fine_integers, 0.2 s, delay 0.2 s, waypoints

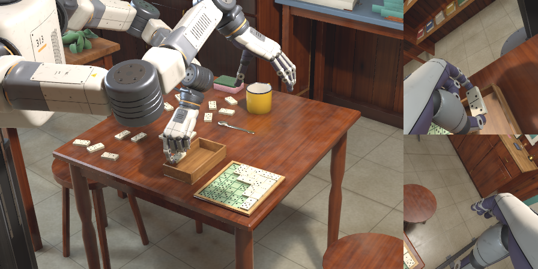R 625 17 375, 0 0 -100, 100 0 0, 96, tips 15 -12 123, 21 106 124, 4 106 125, -13 107 122, -28 104 102. L 375 185 71, 1 3 -100, 41 91 3, 30, tips 15 -15 124, 15 -75 125, 6 -45 63, -10 -43 56, -22 -42 51. Base. Camera 687 -1289 983, -14 86 -49, 99 13 -5
62463,1709,37471,22210,22204,-6,9600,1493,-1202,12307,2112,10563,12424,394,10632,12533,-1255,10667,12163,-2813,10436,10223,37503,18470,7056,6570,30676,519,2970,1475,-1525,12423,1499,-7511,12541,630,-4480,6256,-1014,-4340,5572,-2189,-4201,5091,0,0,0

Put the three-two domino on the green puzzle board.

62483,1704,37465,22216,22209,6,9600,1492,-1200,12307,2112,10562,12425,393,10631,12533,-1256,10666,12164,-2814,10435,10224,47679,10664,5993,6734,30496,809,1454,1602,-2763,12230,1619,-6316,12347,631,-4482,6247,-1045,-4288,5585,-2119,-4107,5161,12,-9,0
